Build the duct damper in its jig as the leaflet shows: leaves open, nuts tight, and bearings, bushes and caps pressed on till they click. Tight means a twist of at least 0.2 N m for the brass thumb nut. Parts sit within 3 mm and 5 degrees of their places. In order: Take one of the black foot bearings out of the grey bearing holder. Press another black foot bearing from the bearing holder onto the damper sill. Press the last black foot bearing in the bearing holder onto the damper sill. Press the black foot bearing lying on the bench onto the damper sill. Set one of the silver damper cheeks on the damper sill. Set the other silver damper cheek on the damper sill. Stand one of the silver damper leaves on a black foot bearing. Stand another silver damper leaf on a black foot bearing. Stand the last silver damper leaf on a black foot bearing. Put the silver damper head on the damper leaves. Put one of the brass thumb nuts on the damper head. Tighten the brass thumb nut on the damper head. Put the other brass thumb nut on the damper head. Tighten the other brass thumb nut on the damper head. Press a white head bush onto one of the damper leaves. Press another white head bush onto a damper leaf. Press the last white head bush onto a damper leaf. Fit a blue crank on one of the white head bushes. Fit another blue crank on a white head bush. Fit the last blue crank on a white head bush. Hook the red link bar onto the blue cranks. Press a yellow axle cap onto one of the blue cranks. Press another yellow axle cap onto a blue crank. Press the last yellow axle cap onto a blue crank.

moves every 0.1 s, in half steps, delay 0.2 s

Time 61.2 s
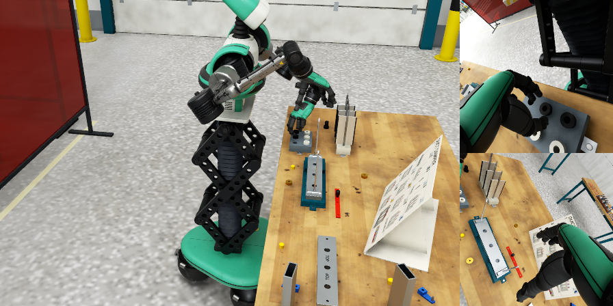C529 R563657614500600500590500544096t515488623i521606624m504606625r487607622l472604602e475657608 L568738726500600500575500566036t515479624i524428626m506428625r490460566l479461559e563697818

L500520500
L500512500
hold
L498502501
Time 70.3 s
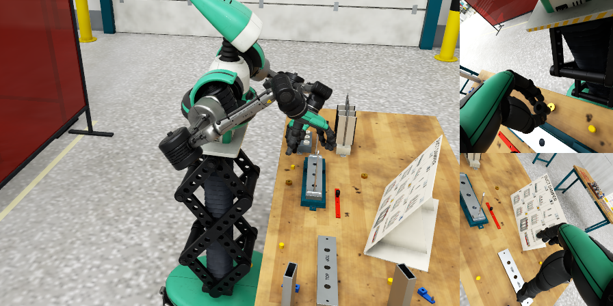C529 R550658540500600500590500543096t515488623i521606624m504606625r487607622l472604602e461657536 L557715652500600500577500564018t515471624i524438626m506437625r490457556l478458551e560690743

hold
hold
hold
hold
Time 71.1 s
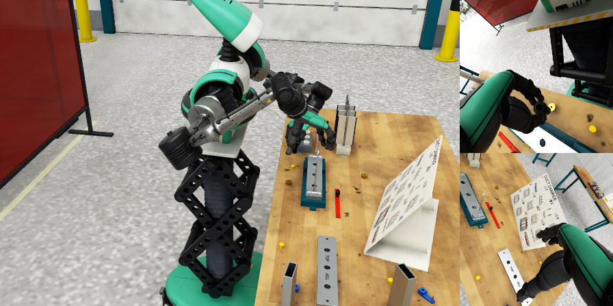C529 R550657541500600500590500543096t515488623i521606624m504606625r487607622l472604602e461657536 L557715653500600500577500564018t515471624i524438626m506437625r490457556l478458551e560690743

L531512514500512500500
L545518524500516500500
L560524530500522500500
L570530533500528500500
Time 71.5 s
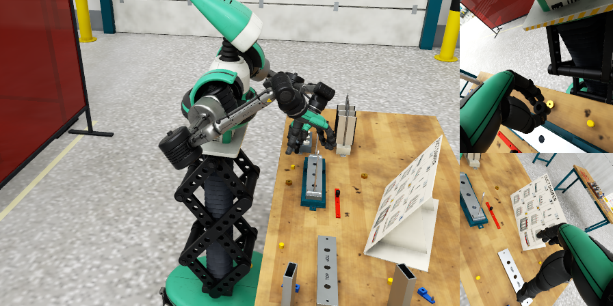C529 R550657541500600500590500543096t515488623i521606624m504606625r487607622l472604602e461657536 L562717655500600500580500559018t515471624i524438626m506437625r490457556l478458551e561690743

L567538529500528500500
L558542524500524500500
L543538518500518497500
L528532511500512497500
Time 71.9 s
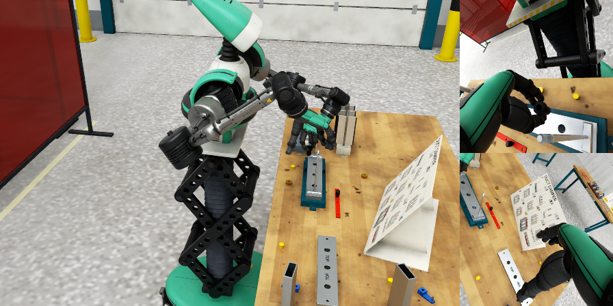C529 R550657541500600500590500543096t515488623i521606624m504606625r487607622l472604602e461657536 L576724662499600500590501543018t515471624i524438626m506437625r490457556l478458551e562689741

L515524506502508499500
L505516504
L501508502
hold
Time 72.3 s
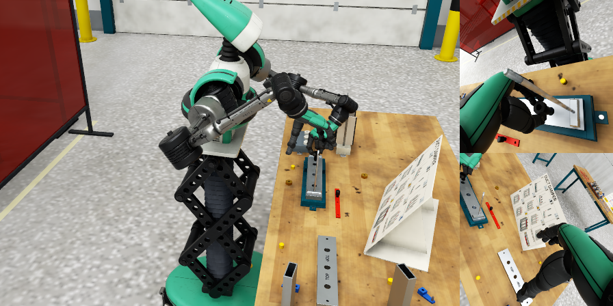C529 R550657541500600500590500543096t515488623i521606624m504606625r487607622l472604602e461657536 L581730664500600500594500535018t515471624i524438626m506437625r490457556l478458551e563690739

hold
hold
L499500498
L497502500499500498500
L497504500
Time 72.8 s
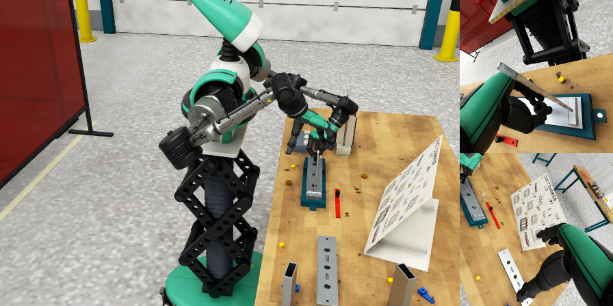C529 R550657541500600500590500543096t515488623i521606624m504606625r487607622l472604602e461657536 L581731664500600500594500535018t515471624i524438626m506437625r490457556l478458551e563690739

L496506498
L496508498
L496508498497500500500
L497508500
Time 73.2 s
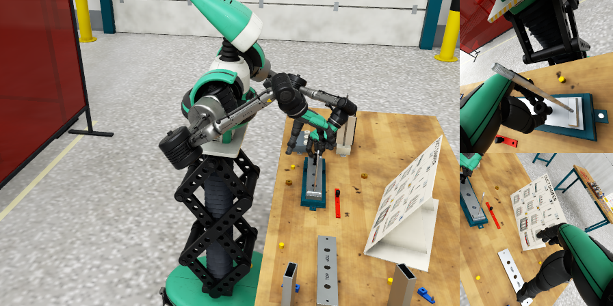C529 R550657541500600500590500543096t515488623i521606624m504606625r487607622l472604602e461657536 L580732664501600500594499535018t515471624i524438626m506437625r490457556l478458551e562691739

L498506501
L500506500
L500506500
L500506500
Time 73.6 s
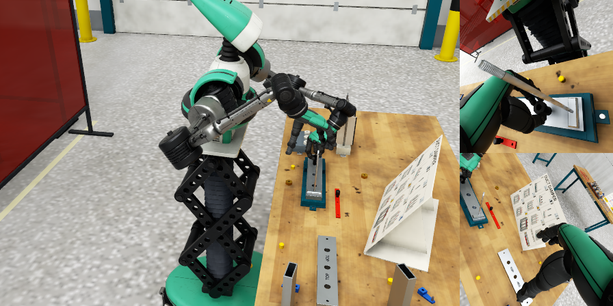C529 R550657541500600500590500543096t515488623i521606624m504606625r487607622l472604602e461657536 L580734664501600499594500535018t515471624i524438626m506437625r490457556l478458551e562691740

L500506500
L500508500
L500508500
L500510500
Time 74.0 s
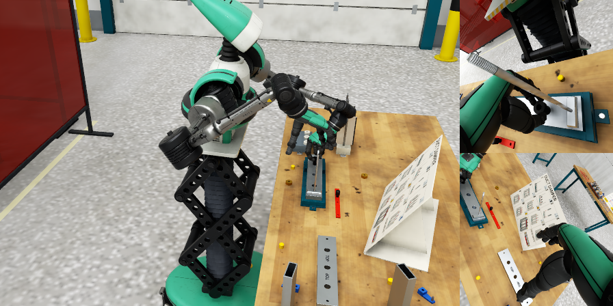C529 R550657541500600500590500543096t515488623i521606624m504606625r487607622l472604602e461657536 L580736664501600499594500535018t515471624i524438626m506437625r490457556l478458551e561692739

L500510500
L500510500
L500510500
L500510500
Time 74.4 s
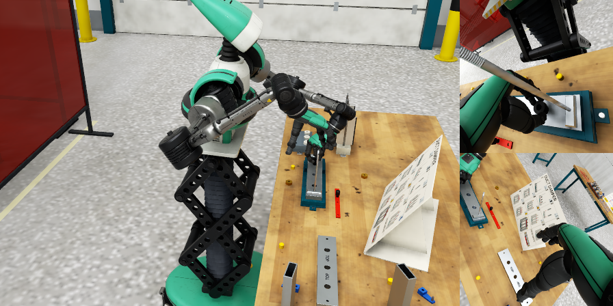C529 R550657541500600500590500543096t515488623i521606624m504606625r487607622l472604602e461657536 L580738664501600499594500535018t515471624i524438626m506437625r490457556l478458551e561692739

L500508500
L498506501
hold
L500502500
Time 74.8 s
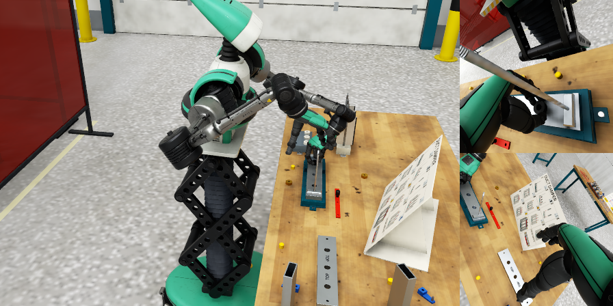C529 R550657541500600500590500543096t515488623i521606624m504606625r487607622l472604602e461657536 L580740664501600499594500535018t515471624i524439626m506437625r490457556l478458551e561693739

hold
hold
hold
Lt500494499i499504499m500503499
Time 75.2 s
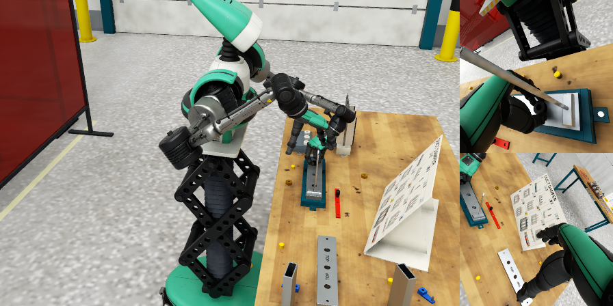C529 R550657541500600500590500543096t515488623i521606624m504606625r487607622l472604602e461657536 L580740664501600499594500535018t515471624i524439626m506437625r490457556l478458551e561693739

Lt500499500i500501500m500501500
Lt500501500i500499500m500499500
Lt500501500i500498500m500498500
Lt500502500i500497500m500497500
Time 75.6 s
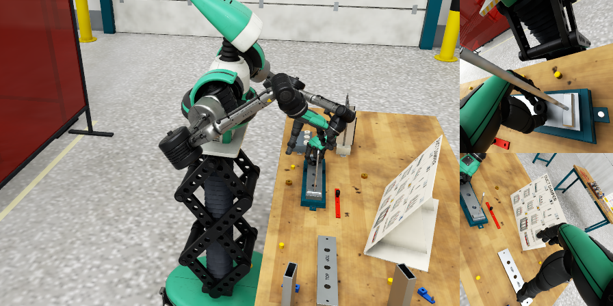C529 R550657541500600500590500543096t515488623i521606624m504606625r487607622l472604602e461657536 L580740664501600499594500535021t515473625i524437626m506436626r490457556l478458551e561693739

Lt500502500i500497500m500497500
Lt500504500i500493500m500495500r500500503l501502502
Lt501502500i500495500r500501503l500501502
Lr500502507l500502505
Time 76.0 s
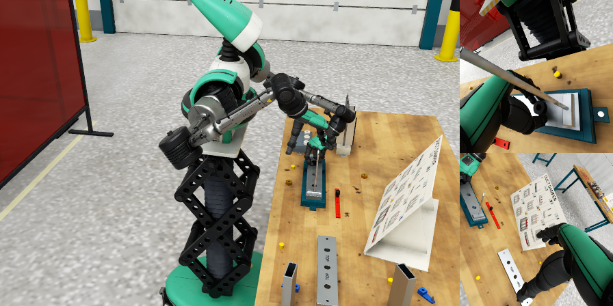C529 R550657541500600500590500543096t515488623i521606624m504606625r487607622l472604602e461657536 L580740664501600499594500535030t514476625i524432626m506432626r490458557l479459552e561693739

Lr500501504l500501504
Lr500500504
Lr500500502l500500502
L500496500r500500502
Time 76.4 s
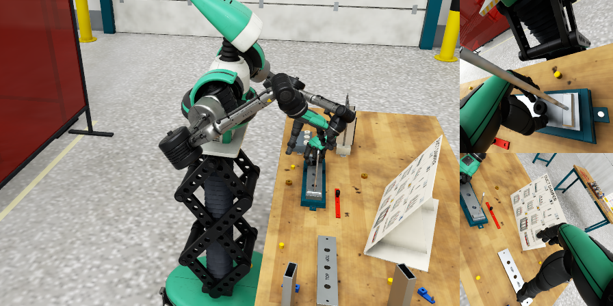C529 R550657541500600500590500543096t515488623i521606624m504606625r487607622l472604602e461657536 L580740664501600499594500535031t515476625i524430626m506430626r490459563l478460557e561693739

L500492500r500500502l501500502
L500488500t500494500i500507500m500506500r500501502l501500502
L500484500
L500486500t500494500i500508500m500506500
L502490499t500495500i500508500m500506500
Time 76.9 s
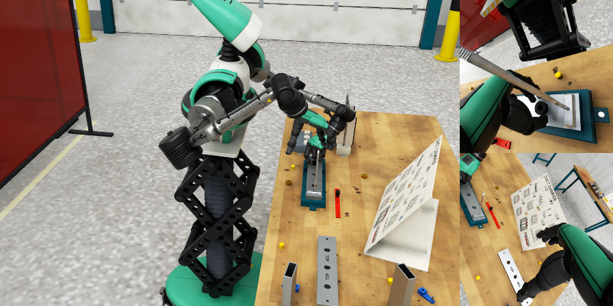C529 R550657541500600500590500543096t515488623i521606624m504606625r487607622l472604602e461657536 L580738664501600499594500535022t515472625i524435626m506435626r490460566l479461559e561692739

Lt500495500i500508500m500506500
Lt500495500i500508499m500506500
Lt500495500i500507499m500506500
Lt500495500m500506500
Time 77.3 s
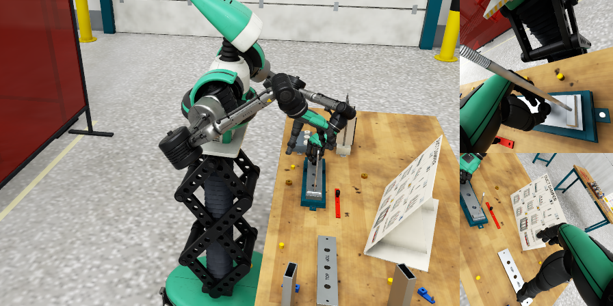C529 R550657541500600500590500543096t515488623i521606624m504606625r487607622l472604602e461657536 L580737664501600499594500535010t515467625i524444626m506441626r490460566l479461559e561692739

Lt499495500m500506500
Lt499494500
Lt500496499i499502500m500502499
Lt501495498i499503499m500503498r500500498l500500498
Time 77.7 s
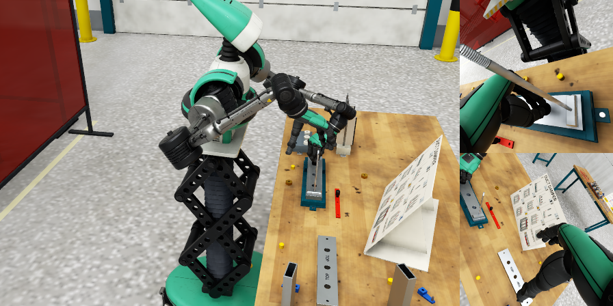C529 R550657541500600500590500543096t515488623i521606624m504606625r487607622l472604602e461657536 L580737664501600499594500535000t515461625i524449625m506448626r490460566l479461559e561692739

L500502500i499502499r500500497
L500504500i499502499l500500497
L500510500r500499498
L500514500r500499498l500500498
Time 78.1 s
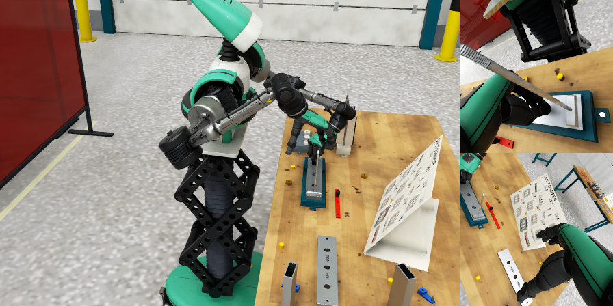C529 R550657541500600500590500543096t515488623i521606624m504606625r487607622l472604602e461657536 L580737663501600499594500535000t515459624i524450625m506450625r490460564l479460558e561692739

L498516501
L498524501
L498528501r500500499
L500530500
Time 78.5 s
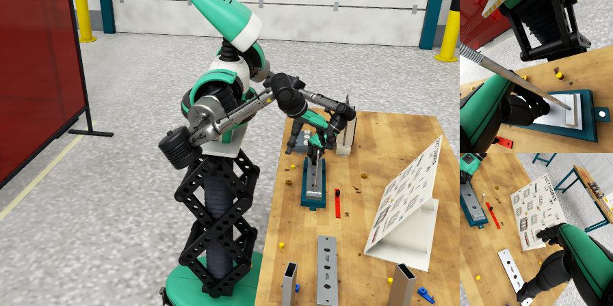C529 R550657541500600500590500543096t515488623i521606624m504606625r487607622l472604602e461657536 L580738663501600498594499535000t515459624i523450625m506450625r490459562l478460555e561692739

Li500501499m500501499
L498526501t500499500i500498500m500498500r500500502l501500502
L498518501t500503500i500495500m500495500r499499503l501500504
L498504501t500504500i500494500m500495500r499499503
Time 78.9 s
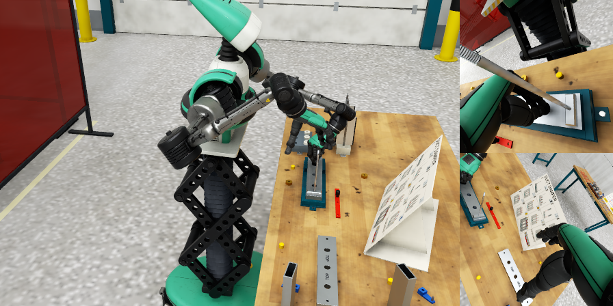C529 R549657541500600500590500543096t515488623i521606624m504606625r487607622l472604602e461657536 L581738663502600499594499535000t515459624i524450625m506449625r490459561l479461556e561693739

L498494501t500505501i500494501r500500502l500500502
L500488500i501495501
L500486500i500499501r500501501
Lt501500500i500501500r500501501
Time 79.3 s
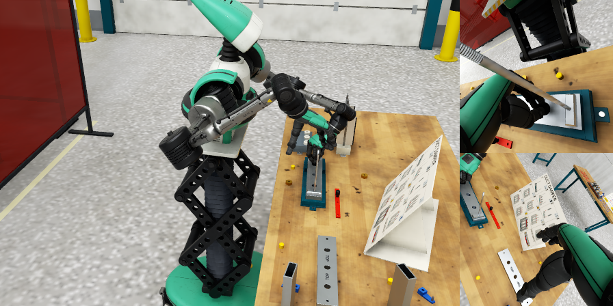C529 R550657541500600500590500543096t515488623i521606624m504606625r487607622l472604602e462658536 L581737664501600499594500535005t515463624i524443625m506444625r490459565l479461559e561692739

Lt500499500
L500500500t500499500
hold
L500496500
L500486500
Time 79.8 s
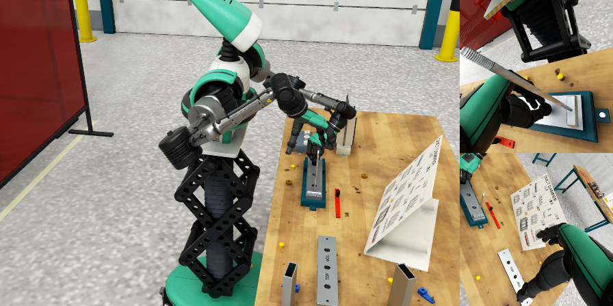C529 R550657541500600500590500543096t515488623i521606624m504606625r487607622l472604602e461657536 L580736664501600499594500535004t515463625i524444626m506444625r490460566l479461559e561692739

L500468500500496500500t500505500i500495500m500494501e508484507
L500448500500494500500t500511500i500489500m500489501
L500424500500492500500t500515500i500485500m500485500
L500400500501488502500
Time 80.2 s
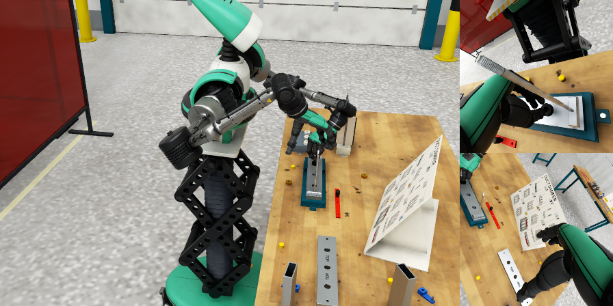C529 R550657541500600500590500543096t515488623i521606624m504606625r487607622l472604602e461657536 L580731663501600499593500537010t515465625i524441625m506441625r490460566l479461559e563689740

L500386500501486502500
L500382500500484500500e522450506
L501384504502484499500e522438513
L501390512501484502500e518442514
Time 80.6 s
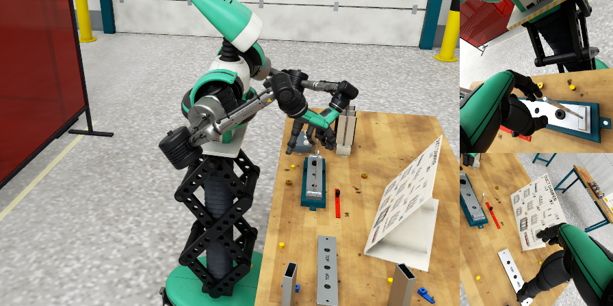C529 R550657541500600500590500543096t515488623i521606624m504606625r487607622l472604602e461657536 L580710663501600499589500545035t515478625i524428625m506428625r490460566l479461559e566682741

L496408528501484502500
L494430549501484502500
L491456574501484502500
L486478598501484502500
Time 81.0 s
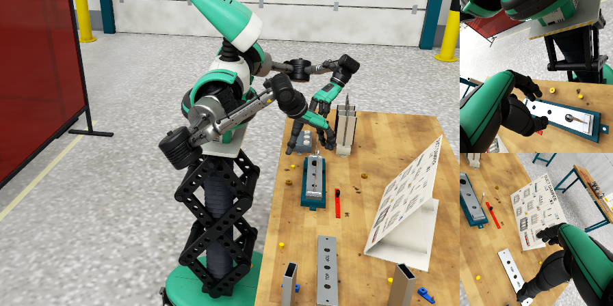C529 R550658541500600500590500543096t515488623i521606624m504606625r487607622l472604602e461657536 L580688668501600500583499556036t515479625i524428625m506428625r490460566l479461559e567672747

L484492612500484500500
L483500618498484501500
L484510615501484502500e407466593
L486524608501484502500e400454583
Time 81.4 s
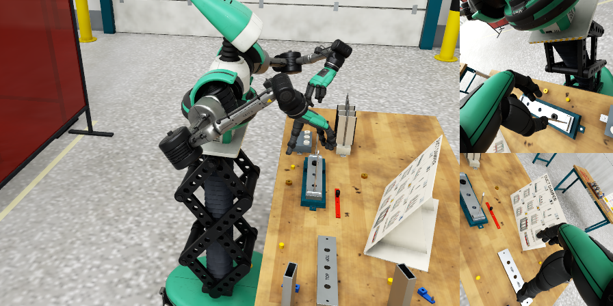C529 R550657541500600500590500543096t515488623i521606624m504606625r487607622l472604602e461657536 L577683689502600499576499565036t515479625i524428625m506428625r490460566l479461559e553669767

L488542597501484502500e397448570
L489562586501484502500e401446555
L489580576501484502500e416440538
L492594569501484502500e431440525
